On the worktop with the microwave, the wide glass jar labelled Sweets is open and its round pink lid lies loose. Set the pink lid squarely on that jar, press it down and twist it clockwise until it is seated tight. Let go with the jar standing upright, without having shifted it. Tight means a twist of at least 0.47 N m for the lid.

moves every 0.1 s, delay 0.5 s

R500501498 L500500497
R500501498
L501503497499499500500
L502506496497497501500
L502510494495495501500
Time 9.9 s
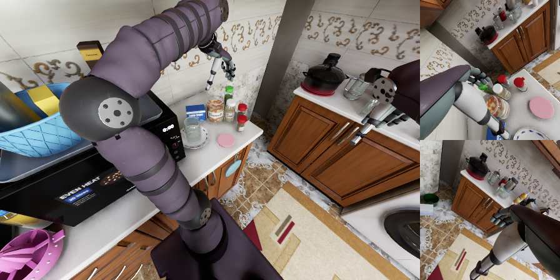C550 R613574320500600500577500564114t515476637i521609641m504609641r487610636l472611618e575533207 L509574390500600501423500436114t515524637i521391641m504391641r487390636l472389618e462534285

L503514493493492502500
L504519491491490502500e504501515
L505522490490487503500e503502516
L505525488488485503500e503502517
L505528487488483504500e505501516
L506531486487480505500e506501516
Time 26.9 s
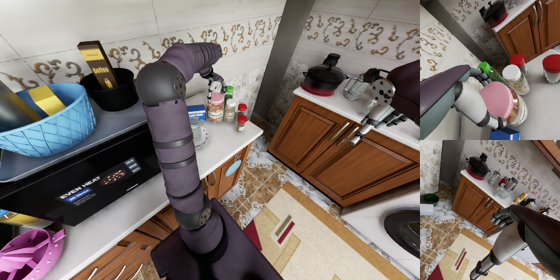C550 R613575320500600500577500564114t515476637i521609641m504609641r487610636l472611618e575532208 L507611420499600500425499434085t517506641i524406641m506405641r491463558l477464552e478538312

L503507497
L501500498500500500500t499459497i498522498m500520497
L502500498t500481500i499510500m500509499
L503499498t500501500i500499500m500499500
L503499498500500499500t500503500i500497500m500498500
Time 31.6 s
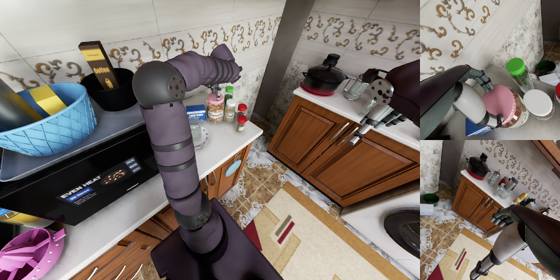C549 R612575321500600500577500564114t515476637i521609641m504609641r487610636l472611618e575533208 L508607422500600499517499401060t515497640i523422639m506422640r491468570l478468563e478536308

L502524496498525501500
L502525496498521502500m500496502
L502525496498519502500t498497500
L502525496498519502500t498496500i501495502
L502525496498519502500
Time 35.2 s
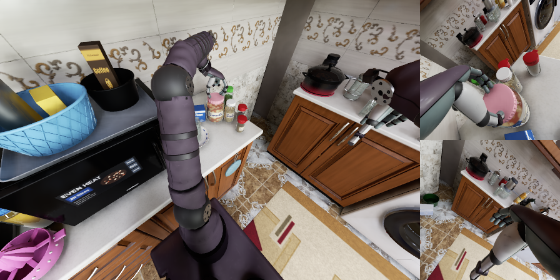C549 R612575321500600500577500564114t515476637i521609641m504609641r487610636l472611618e575533208 L507607422500600501407500464055t519492639i522418640m506426639r491468567l478468560e480543322

L502524498499501500500t496501500r500499501l499500500
L502524498499501501500t496501500i501500501m500497500r500500503l500501502
L502523498498503502500t496501500i501499501r500501504l500501503
L502523498498507502500t496501500r500501503l501501503
L502523498499512502500m500497501r500501503
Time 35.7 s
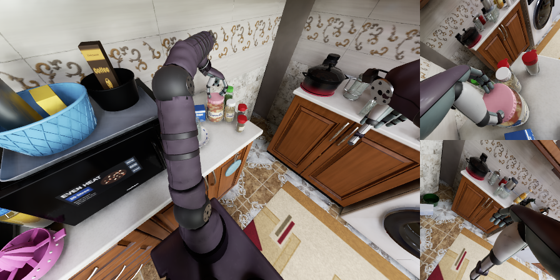C549 R612575321500600500577500564114t515476637i521609641m504609641r487610636l472611618e575533208 L507607422499600501406500465053t519491639i523422639m506425640r491466561l478466556e480544322

L501523497499515501500t496501501l500500502
L501524497499518501500r500501502l500500502
L500524497498519501500
L500524497498518501500t492501500r500500501
L500524497499515501500r500500501
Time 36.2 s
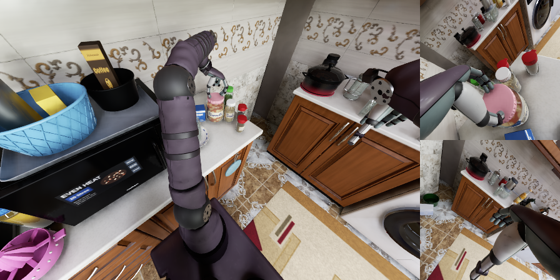C549 R612574321500600500577500564114t515476637i521609641m504609641r487610636l472611618e575533208 L508607422498600500406498466054t520493639i523423639m506424639r491466565l478467558e481544323

L499524497499511501500
hold
Ll500501501
hold
L500524498
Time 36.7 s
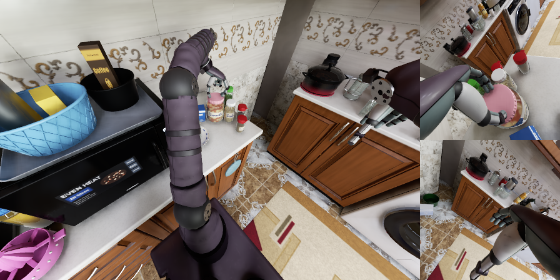C549 R612574321500600500577500564114t515476637i521609641m504609641r487610636l472611618e575533208 L508607422498600500401498486055t524494639i522424639m506424639r491468567l478468560e483548328

hold
L501502498500500500500
L500503498499498501500
L500504496500494501500i502497502
L499491491500492501500t498504501i501494502m500494502r500500501
L498474485501492500500t500510501i500488502m500488502l500500501
L497460474501495499500t500514500i500484500m500485500r500500502
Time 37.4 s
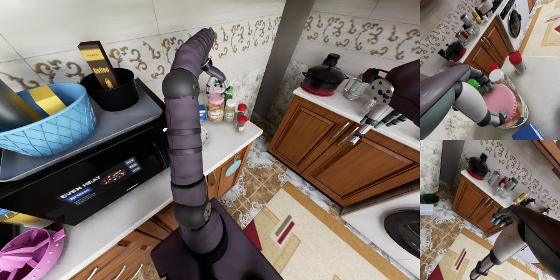C549 R612574321500600500577500564114t515476637i521609641m504609641r487610636l472611618e575533208 L508608422498600500400498493055t524494639i522424638m506424639r491468568l478469561e483549330

L495453463t500512499m500489499l500500501
L493460453
L493470448t500502500i500498500m500498500
L493481452
L494489459
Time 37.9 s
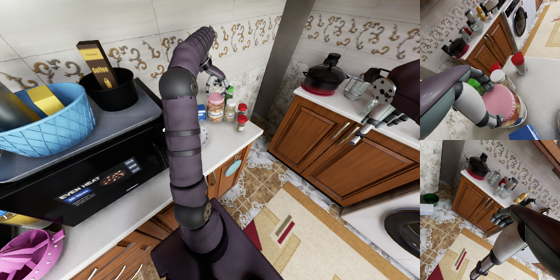C550 R612574320500600500577500564114t515476637i521609641m504609641r487610636l472611618e575532207 L508605420498600498401498485067t515499640i524417641m506417641r491468569l478469562e482546325

L496495473
L498499484
hold
hold
hold
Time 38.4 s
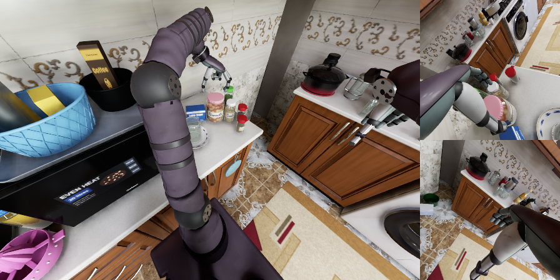C550 R612574320500600500577500564114t515476637i521609641m504609641r487610636l472611618e575532207 L505590403499600500401499483090t515511640i524406640m506406640r491468570l478469562e474537308

hold
hold
L501501498
hold
hold
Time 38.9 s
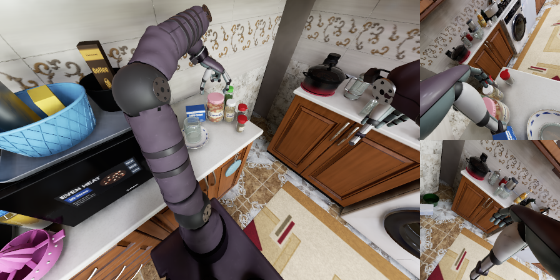C550 R612574320500600500577500564114t515476637i521609641m504609641r487610636l472611618e575532207 L504588397499600500401499483090t515511640i524405640m506406640r491468570l478469562e471535302

hold
hold
hold
hold
hold
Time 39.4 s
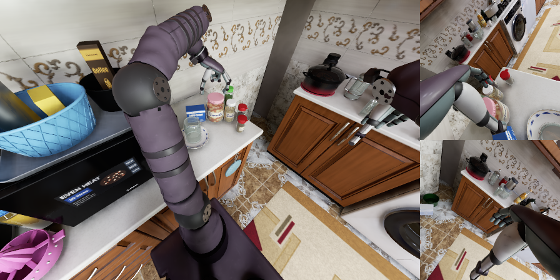C550 R612574320500600500577500564114t515476637i521609641m504609641r487610636l472611618e575532207 L504588397499600499401499483090t515511640i524405640m506406640r491468570l478469562e471535302

hold
hold
hold
hold
hold
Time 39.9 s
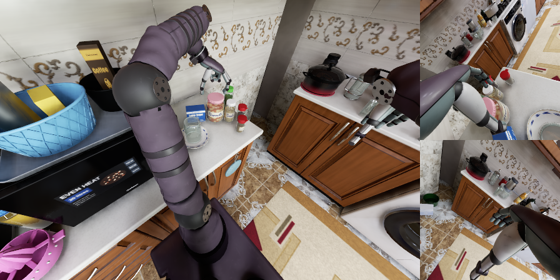C550 R612574320500600500577500564114t515476637i521609641m504609641r487610636l472611618e575532207 L504588397499600499401499483090t515511640i524405640m506406640r491468570l478469562e471535302

done
